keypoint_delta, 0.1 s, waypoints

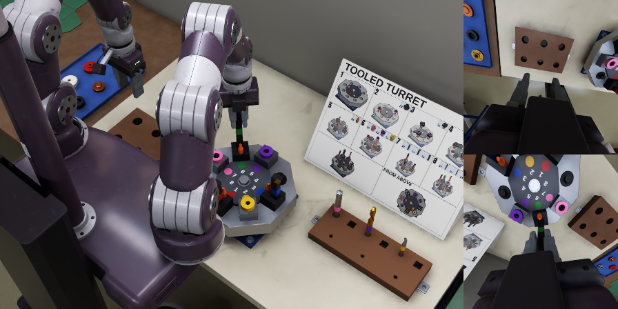R -29 1143 1040, 0 100 -1, -100 0 -9, 16. L -297 1105 1130, 0 100 0, 77 0 -64, 45. Base. Camera 1362, -3 77 63, 100 4 0

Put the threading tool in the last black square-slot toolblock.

R500501499491500500509500501 L501500499499500502499499501
